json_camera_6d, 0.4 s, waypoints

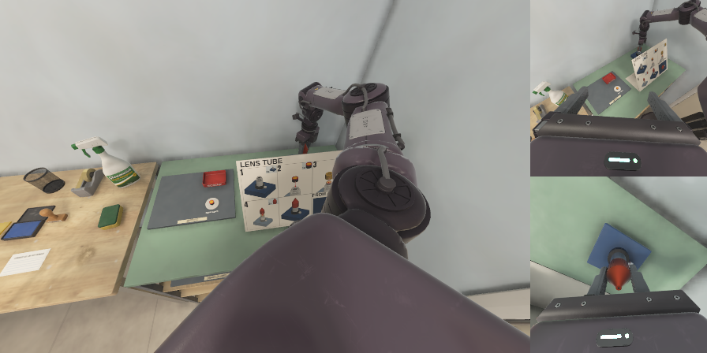R 193 -132 879, 0 63 77, 74 -52 43, 39. L -402 0 183, 43 -18 89, 82 49 -30, 110. Base. Head -50 51. Camera 706, 0 -63 -77
{"right": {"position": [0.193, -0.132, 0.879], "rotation": [-0.675, -0.569, 0.469, 0.738, -0.522, 0.428], "gripper": 0.039}, "left": {"position": [-0.402, 0.000, 0.183], "rotation": [0.377, -0.856, -0.354, 0.821, 0.486, -0.299], "gripper": 0.110}, "base": [0.000, 0.000, 0.000], "head": [-0.874, 0.882]}

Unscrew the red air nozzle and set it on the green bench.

{"right": {"position": [0.193, -0.133, 0.877], "rotation": [-0.978, -0.161, 0.132, 0.208, -0.758, 0.618], "gripper": 0.029}, "left": {"position": [-0.402, 0.000, 0.183], "rotation": [0.377, -0.855, -0.355, 0.821, 0.486, -0.299], "gripper": 0.110}, "base": [0.000, 0.000, 0.000], "head": [-0.874, 0.881]}
